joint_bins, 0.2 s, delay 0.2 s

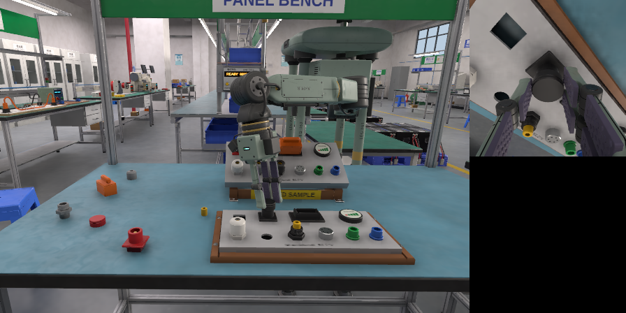R joints 12 100 96 50 91 96 71, 802 -367 74, 15 17 -97, -74 67 0, 33. Torso joints 597. Base. Camera 1425 -447 336, -97 1 -26, 1 100 1

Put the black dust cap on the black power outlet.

127 126 129 130 129 126 127 0 128 128 128 128
